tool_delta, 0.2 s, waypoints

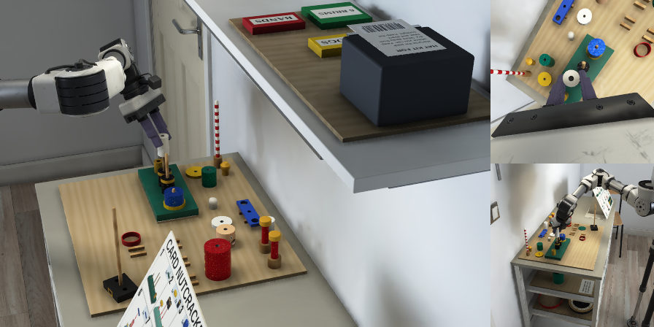R -205 886 1746, 45 87 -23, -46 0 -89, 27. Base. Camera 1044, 0 48 88, 100 1 0

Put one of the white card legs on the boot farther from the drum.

R484500528500500500497 B500500500
